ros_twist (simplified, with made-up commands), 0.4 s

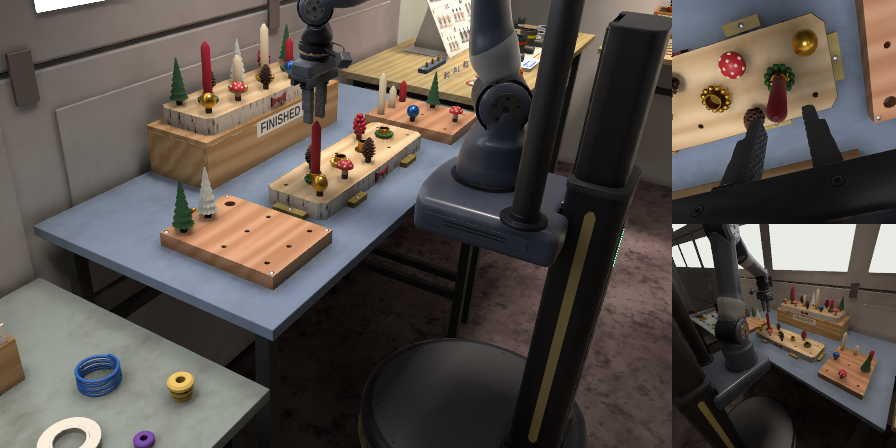R 405 164 199, 0 0 -100, 1 100 0, 35. Base. Camera -281 1282 680, 42 -76 -49, -86 -50 4

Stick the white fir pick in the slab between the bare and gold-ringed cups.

twist: {linear: {x: 0.081, y: 0.184, z: 0.009}, angular: {x: 0.00, y: -0.01, z: 0.00}}
gripper: {position: 0.045}
cmd_vel: {linear: {x: 0.000, y: 0.000}, angular: {z: 0.000}}
